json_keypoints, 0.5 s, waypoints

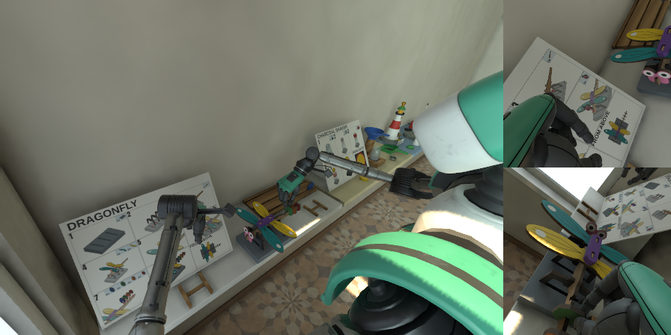R 492 -149 909, 0 4 -100, 8 100 4, 0, tips 15 37 124, 16 54 125, 7 45 63, -11 43 56, -22 42 51. L 486 230 992, 0 0 -100, -81 59 0, 6, tips 15 -32 124, 15 -62 126, 6 -44 74, -10 -40 66, -21 -39 60. Base. Camera 54 424 1498, 65 -56 -51, -63 -77 4
{"right": {"points": [492.5, -154.3, 1028.5, 491.2, -159.4, 908.2, 492.9, -139.5, 909.0], "thumb": [15.1, 37.5, 124.0], "index": [16.3, 54.0, 125.4], "middle": [6.7, 45.0, 63.0], "ring": [-10.5, 42.5, 55.7], "little": [-22.1, 42.0, 50.7]}, "left": {"points": [486.7, 229.8, 1111.7, 476.1, 237.8, 991.8, 496.8, 222.6, 991.7], "thumb": [15.1, -32.0, 124.1], "index": [15.4, -61.5, 125.6], "middle": [6.3, -43.7, 74.1], "ring": [-9.8, -40.2, 65.8], "little": [-21.5, -39.4, 59.5]}, "base": [0.0, 0.0, 0.000]}

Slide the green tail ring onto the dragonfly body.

{"right": {"points": [492.8, -154.2, 1018.8, 491.5, -160.4, 898.4, 493.4, -138.2, 899.3], "thumb": [14.9, 34.2, 124.1], "index": [15.9, 57.7, 125.4], "middle": [6.7, 45.0, 62.9], "ring": [-10.8, 42.8, 55.4], "little": [-21.7, 42.0, 50.7]}, "left": {"points": [486.9, 230.1, 1111.8, 476.4, 238.0, 991.9, 496.9, 223.0, 991.8], "thumb": [15.3, -32.0, 124.1], "index": [15.2, -61.9, 125.3], "middle": [6.2, -43.4, 74.3], "ring": [-9.9, -40.2, 65.9], "little": [-21.1, -39.0, 60.0]}}
